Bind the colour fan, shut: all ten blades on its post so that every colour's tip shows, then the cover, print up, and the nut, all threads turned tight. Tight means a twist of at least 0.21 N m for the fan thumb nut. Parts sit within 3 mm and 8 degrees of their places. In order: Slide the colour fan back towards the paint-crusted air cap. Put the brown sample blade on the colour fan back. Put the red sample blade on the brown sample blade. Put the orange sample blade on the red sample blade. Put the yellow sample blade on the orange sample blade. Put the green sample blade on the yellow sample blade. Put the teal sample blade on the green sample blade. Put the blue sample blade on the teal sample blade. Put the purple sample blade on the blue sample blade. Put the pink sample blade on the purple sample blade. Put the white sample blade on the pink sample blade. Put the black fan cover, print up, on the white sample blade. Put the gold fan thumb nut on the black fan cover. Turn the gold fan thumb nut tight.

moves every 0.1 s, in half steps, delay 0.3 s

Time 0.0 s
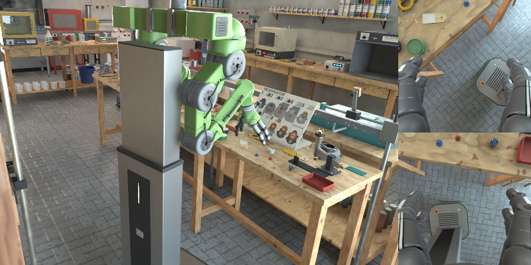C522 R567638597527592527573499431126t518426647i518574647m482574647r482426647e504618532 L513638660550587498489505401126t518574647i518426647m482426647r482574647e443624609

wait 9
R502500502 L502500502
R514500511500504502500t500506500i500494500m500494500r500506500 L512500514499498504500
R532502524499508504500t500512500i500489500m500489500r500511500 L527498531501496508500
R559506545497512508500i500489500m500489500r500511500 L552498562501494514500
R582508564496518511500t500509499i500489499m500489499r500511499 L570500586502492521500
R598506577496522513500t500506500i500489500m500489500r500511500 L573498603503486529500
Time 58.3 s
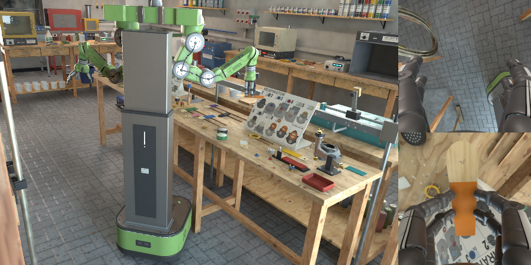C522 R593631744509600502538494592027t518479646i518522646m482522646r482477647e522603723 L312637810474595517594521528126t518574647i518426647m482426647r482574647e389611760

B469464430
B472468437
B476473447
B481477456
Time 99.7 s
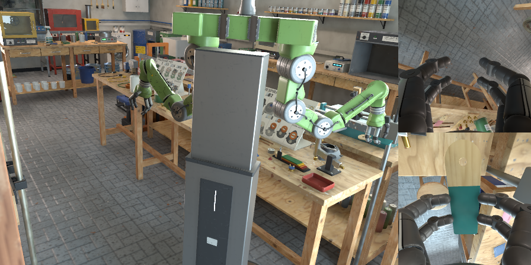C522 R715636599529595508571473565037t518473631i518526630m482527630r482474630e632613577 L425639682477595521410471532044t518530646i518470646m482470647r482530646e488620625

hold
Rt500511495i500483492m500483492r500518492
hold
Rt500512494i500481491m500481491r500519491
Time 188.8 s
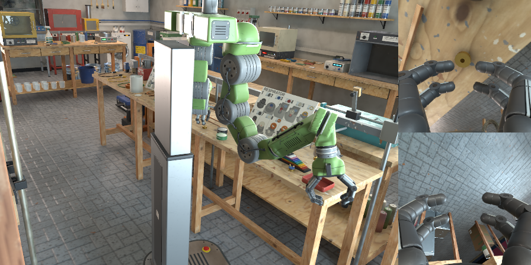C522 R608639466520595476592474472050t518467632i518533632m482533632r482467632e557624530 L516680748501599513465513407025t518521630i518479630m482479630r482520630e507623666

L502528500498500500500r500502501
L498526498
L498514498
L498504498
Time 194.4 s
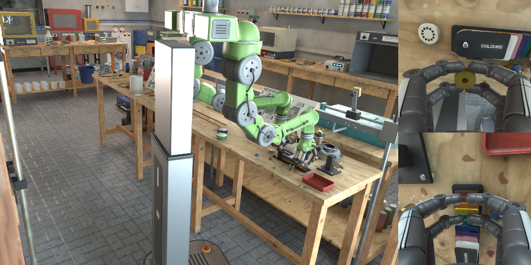C522 R640682618511599508418514444003t518490630i518509630m482509630r482491630e569624570 L609671644500600500561500421004t518512629i518492629m482492628r482508629e532611643

L498498500
R500496500
hold
hold
hold
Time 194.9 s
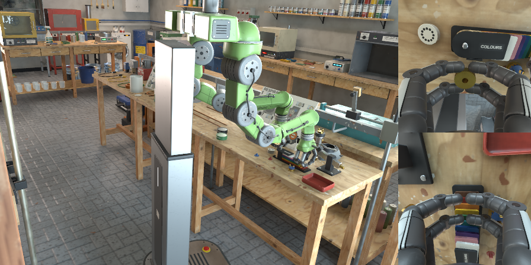C522 R640682618511599508418514444003t518490630i518509630m482509630r482491630e569624570 L609671644500600500561500421004t518512629i518492629m482492628r482508629e532611643

L507502505500496500500
L516506515500490500500
L528510523500484500500
L535512529500482498500
L528512523500486498500
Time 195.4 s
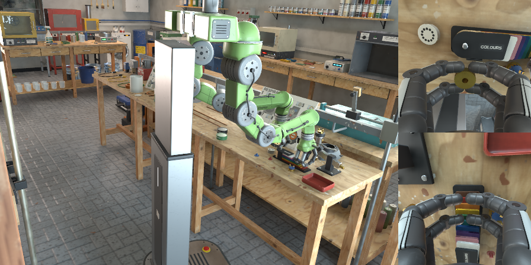C522 R640682618511599508418514444003t518490630i518509630m482509630r482491630e569624570 L610671645500600500563500422004t518512629i518492629m482492628r482508629e534611644

L514510513500492498500
R498498500 L504504503
hold
hold
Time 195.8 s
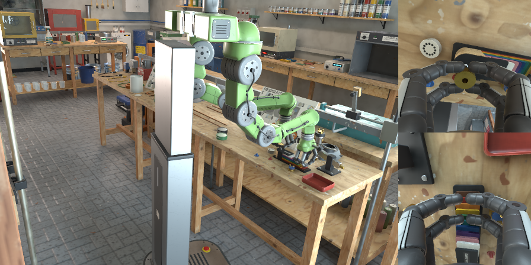C522 R641682618511599508418514444003t518490630i518509630m482509630r482491630e569624570 L617674650500600499571500429004t518512629i518492629m482492628r482508629e540610645

hold
R498504500 L498502500
R498510498e502498500 L498506500e504510501
R498514498e502502500 L498506500
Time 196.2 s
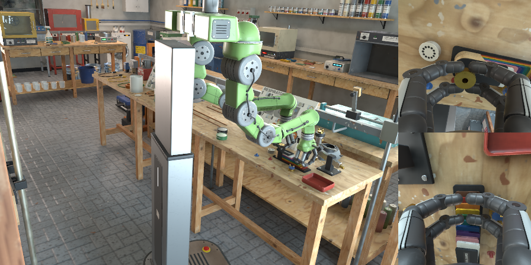C522 R640682618511599508418514444003t518490630i518509630m482509630r482491630e569624570 L617674650500600500571499430004t518512629i518492629m482492628r482508629e540610645

R496512497 L498506500
R496508497
R496504497 Lt500498500i500502499m500502499r500498499
Li500501500m500501500r500499500
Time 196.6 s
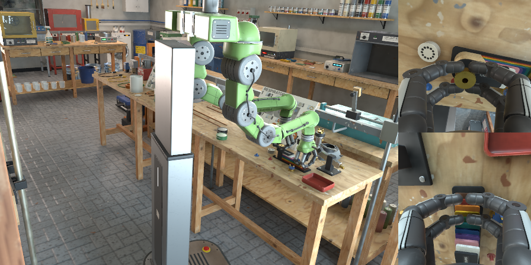C522 R641684618511599508418514444003t518490630i518509630m482509630r482491630e569624570 L617676650500600500571499430004t518512629i518492629m482492628r482508628e540612645

Rm500502502 Lt500499501i500500501m500500501r500500501
hold
hold
Rm500503503 L498502500
R498504500 L498504500500514500500i500499500m500499500r500501500
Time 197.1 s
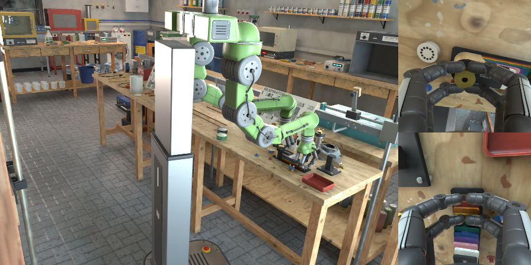C522 R640685618511599509418514444003t518490630i518509630m482508629r482491630e569624570 L617676650501600500571499430003t518511629i518492629m482492629r482508629e540612645

Rm500504503 L498504500500558500500m500499501r500501501
L498502500500600500500t500500501i500499501
Rm500504504 L500502500502620500500m500498501r500501501
L500502500502624500500t500501501i500501501m500500501r500499501
Rm500505504 L500502500500624500500i500499500m500498501r500501500
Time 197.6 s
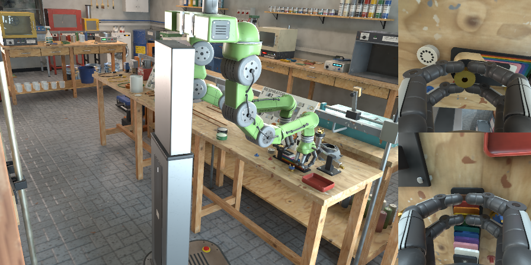C522 R640685618511599509418514444003t518490630i518509630m482508629r482491630e569624570 L617676650501600500550499413003t518511629i518491629m482492629r482508629e540613645

Rm500505504 L500502500500624500500i500499500
L500502500500624500500r500501500
L500502498500624500500i500501500m500500501r500499500
Rm500506504e500498500 L500500498500624500500i500502500m500501501r500498500e504518501
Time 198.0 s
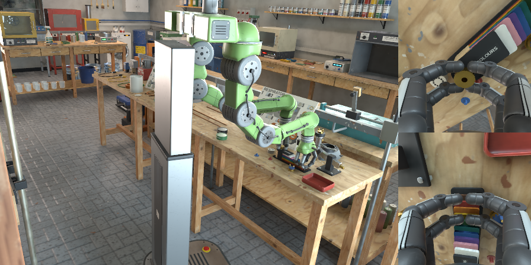C522 R640685618511599509418514444003t518490630i518509630m482508630r482491630e569624570 L617676650500600500463500407004t518511630i518491630m482492629r482509630e540615645

Rm500506505 L500500498500622500500i500503500
L498500498500624500500i500502500
L499500496500622500500
L499502496500622500500i500499500m500498500r500501500
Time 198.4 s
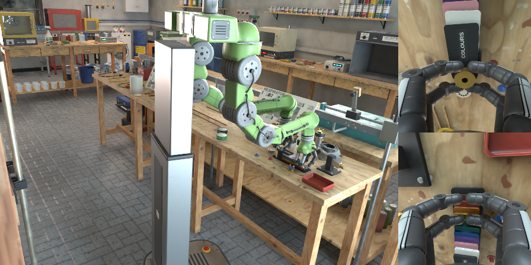C522 R641684618511599509418514444003t518490630i518509630m482509630r482491630e569624570 L617676650500600500404500471004t518512630i518491630m482492630r482509630e540618645

L498500498500624500500
L498500498500624500500
L498500498500622500500i500501500m500500501r500498500
L498500498500622500500i500502500m500501501r500497500
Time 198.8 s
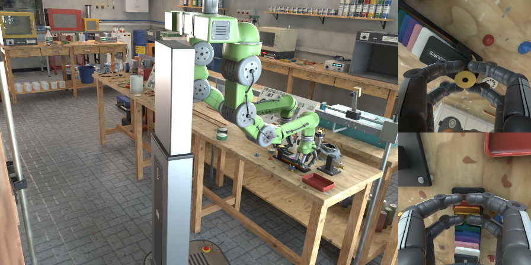C522 R641684618511599509418514444003t518490630i518509630m482509630r482491630e569624570 L617676650500600500418500557004t518512630i518491630m482492630r482510630e540620645

L496500497500622500500t500499500
L496500497502622500500
Rm500506504 L498500498500622498500
L498500500500622500500r500498499
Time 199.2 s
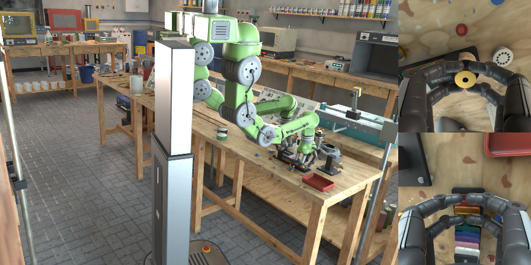C522 R641684618511599509418514444003t518490630i518509630m482509630r482491630e569624570 L617676650500600499493501600004t518512630i518491630m482492630r482509631e541622645

L498500500500622500500
L498500500500622500500
L498500500500622498500
L498500500500622498500
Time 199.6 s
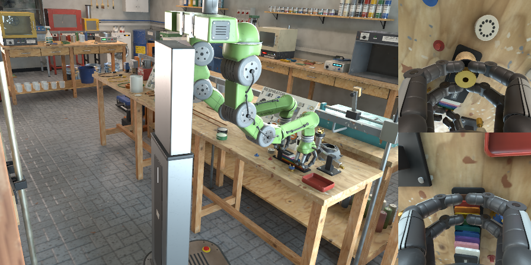C522 R641684618511599509418514444003t518490630i518509630m482509630r482491630e569624570 L617676650500600500574500567004t518512631i518492630m482492630r482509631e541624645

L498500500500608500500t500500499i500501500m500499500r500499500
L500500500500562500500t500502500i500497500m500496500r500502500
Lt500506501i500492500m500492500r500507500
Lt500507501i500490500m500490500r500510500
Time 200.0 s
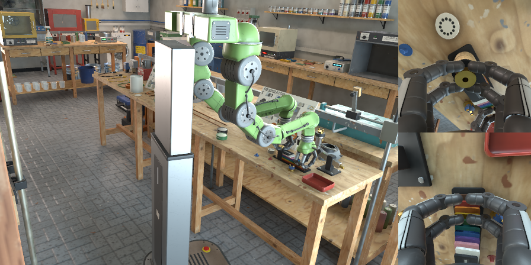C522 R641684618511599509418514444003t518490630i518509630m482510631r482491630e569624570 L617676650500600499599500485004t518512631i518492630m482492630r482509631e541625645

Lt500507501i500491500m500491500
L498500500t500503499
Rm500506505 Li500498500m500498500
hold
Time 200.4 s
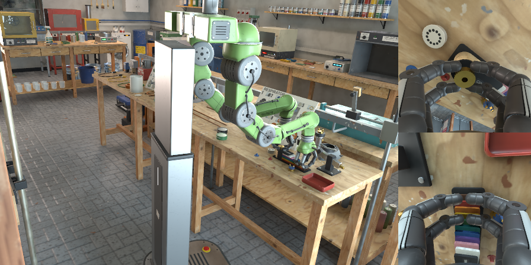C522 R641684618511599509418514444003t518490630i518509630m482510631r482491630e569624570 L617677650500600499595500468017t518517631i518484630m482484630r482516631e541625645

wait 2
R496506497 L500494500500450500500
R496504497 L500490500500402500500
L500492498500382500500
L500496498500378500500
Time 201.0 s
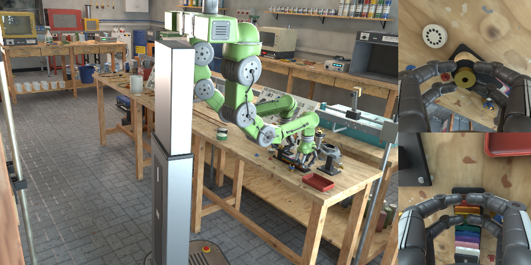C522 R641684618511599509418514444003t518490630i518509630m482510631r482491630e569624570 L617677650500600499596500472022t518519630i518481630m482481630r482519631e541625645

Rm500505503 L498498500500378500500
L498498500500378500500
L498500500500378502500
L500498500500378502500
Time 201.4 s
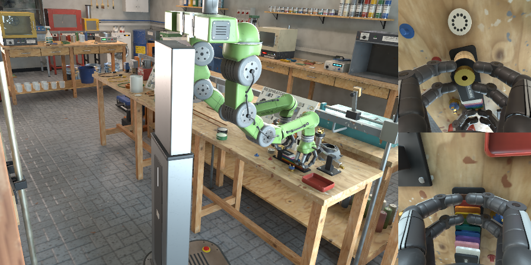C522 R641684618511599509418514444003t518490630i518509630m482510632r482491630e569624570 L617675650501600500583500556022t518519630i518481630m482481630r482519631e540623645

L498498500500378500500
L498498500500378500500
L498500498500380500500
L498500498500378500500
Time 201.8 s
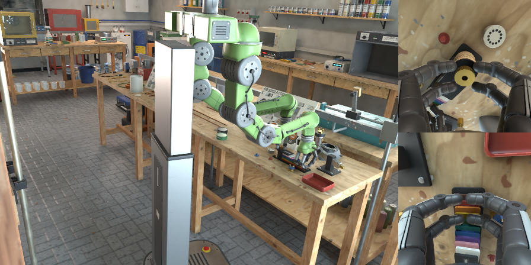C522 R641684618511599509418514444003t518490630i518509630m482510631r482491630e569624570 L617675650500600500508500600022t518519630i518481630m482481630r482519631e540620645

Rm500504502 L498500500500378500500
L498500500500378500500
L500498500500378500500
L498498500500378500500
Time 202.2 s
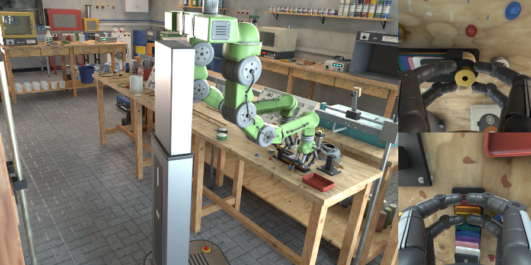C522 R641684618511599509418514444003t518490630i518509630m482510631r482491630e569624570 L617675650500600500427500569022t518519630i518481630m482481630r482519631e540617645

L498498500500380500500
L498498500500380500500
L498498500500378500500
L498500500500378500500
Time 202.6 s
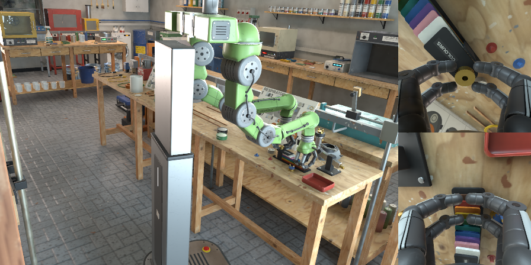C522 R641684618511599509418514444003t518490630i518509630m482510631r482491630e569624570 L617675650500600500401500486022t518519630i518481630m482481630r482519631e540613645

L498500500500378500500
L498498500500380500500
L498498500500380500500
L498500498500378500500t500496500i500503500m500502500r500497499
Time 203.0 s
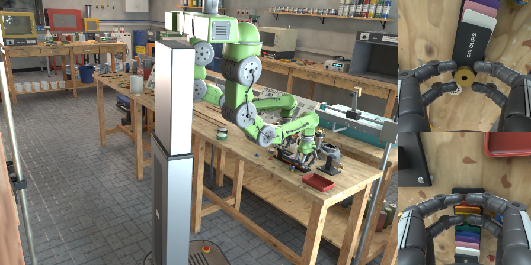C522 R641684618511599509418514444003t518490630i518509630m482510631r482491630e569624570 L617675650500600500449500414022t518519630i518481630m482481630r482519631e540610645

Rm500503503 L498504498500378500500t500498500i500502500
L500506500502386500500t500497499i500504498m500504498r500496498
L500504500502428500500t500496500i500504500m500504500r500496500
L498500500500474498500i500505501m500504501r500496501
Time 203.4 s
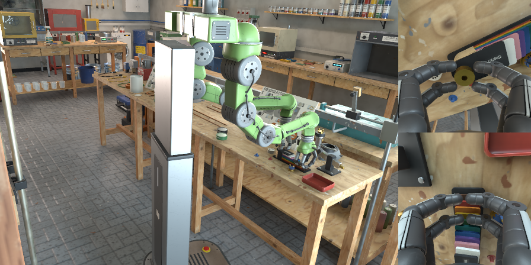C522 R641684618511599509418514444003t518490630i518509630m482510631r482491630e569624570 L617676650500600499535499406020t518518630i518482630m482482630r482518631e540606645

L498500500t500497501i500504501m500503501r500496501
L498500500500500500500t500497500i500504500m500504500r500496500
Lt500501500i500502499m500501499r500499499
Lt500500499i500504498m500503498r500497498
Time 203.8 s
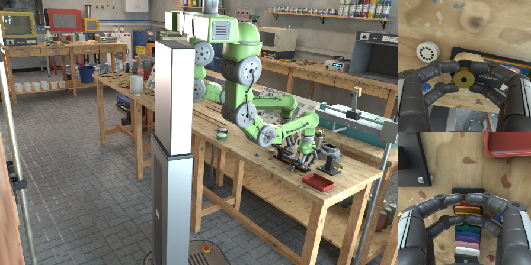C522 R641684618511599509418514444003t518490630i518509630m482510631r482491630e569624570 L617676650500600500571500430011t518513630i518486631m482486630r482514631e540605645

Lt500500499r500497498
Lt500498499i500505498m500504499r500496498
Li500504498
Lt500498500
Li500504498r500497499
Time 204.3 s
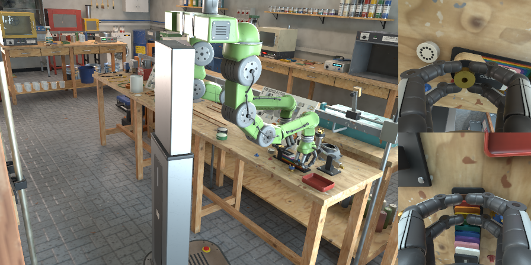C522 R641684618511599509418514444003t518490630i518509630m482510631r482491630e569624570 L617677650500600500571500430006t518512629i518489630m482491629r482510629e540605645

L500498498500508500500r500496499
L500498498500550500500i500505498m500502499
L498498498500594500500t500499499
L498498500500618500500t500498500
L498498500500622500500t500499500i500502499m500501500
L500498500500622500500r500499500
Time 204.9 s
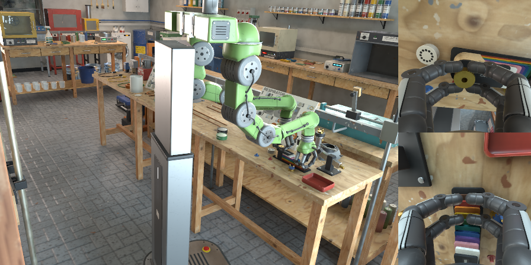C522 R641684618511599509418514444003t518490630i518509630m482510631r482491630e569624570 L617677650500600500552500415004t518510629i518491630m482492629r482508629e540606645

L500498500500622500500i500501500m500500501r500500501
L498498500500622500500
L498500498500620500500m500499500r500501500
L498500498500622500500t500500501i500501500
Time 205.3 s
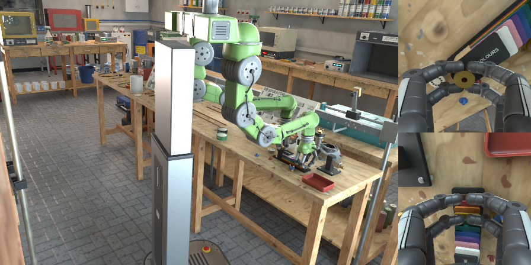C522 R641684618511599509418514444003t518490630i518509630m482510631r482491630e569624570 L617676650500600500466500406003t518510630i518491630m482492629r482508629e540608645

L498500498498622500500m500499501
L498500500498624500500i500500499m500499501
L500500500500622500500
L498500498500622500500i500500499
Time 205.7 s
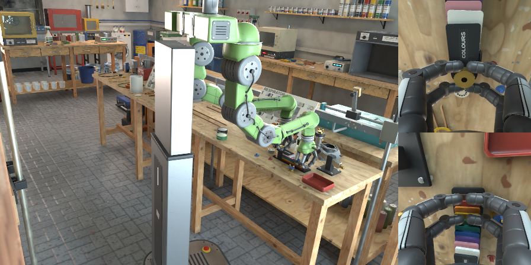C522 R641684618511599509418514444003t518490630i518509630m482510631r482491630e569624570 L617676650500600500406500467003t518510630i518490630m482492629r482509630e540611645

L498500498500622500500
L498500500500622498500
L498500500500622498500i500500501
L498500500502622500500
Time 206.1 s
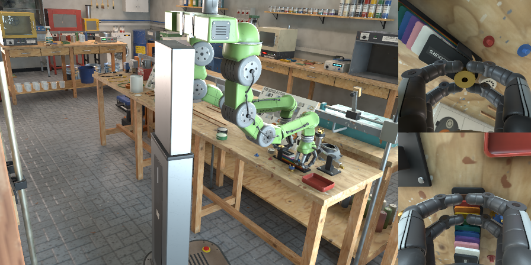C522 R641684618511599509418514444003t518490630i518509630m482510631r482491630e569624570 L617676650500600499416500554004t518510631i518490630m482491630r482510630e540614645

L498500498502622500500m500499500
Rm500503502 L498500498500622500500
L498500500500622500500
L500500500500620500500
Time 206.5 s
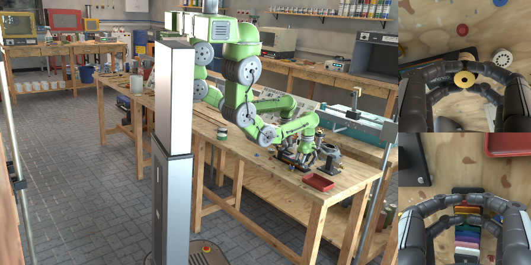C522 R641684618511599509418514444003t518490630i518509630m482510631r482491630e569624570 L617677650500600500489500599004t518510631i518490631m482491630r482510630e540616645

L500500500500620500500
L498498500500622500500t500501500
L498498500500622498500
L498500500500622498500
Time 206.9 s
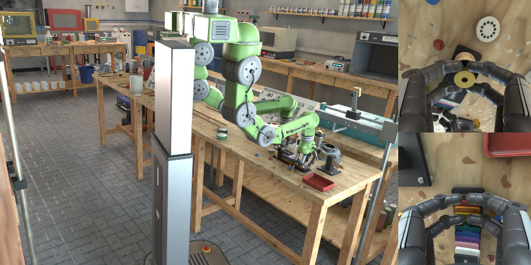C522 R641684618511599509418514444003t518490630i518509630m482509630r482491630e569624570 L617677650500600500571500571004t518510630i518490631m482490630r482510630e540618645

L498500500500614500500
L498500500500572500500t500502500i500498499m500498500r500502500
L500498500500528500500t500506501i500494500m500494501r500506501
Lt500508502i500492500m500491501r500509501
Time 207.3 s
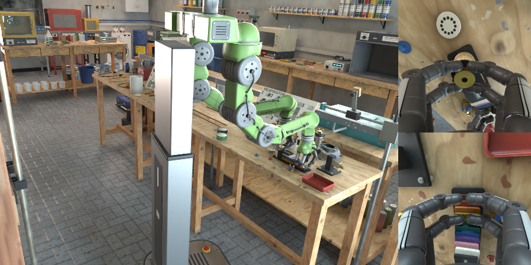C522 R641684618511599509418514444003t518490630i518509630m482510630r482491630e569624570 L617677650500600500599500489005t518510630i518490631m482490630r482510630e540621645

Lt500508501m500491500
L498500500t500504499m500494500
Rm500504503 Li500498500m500498500
hold
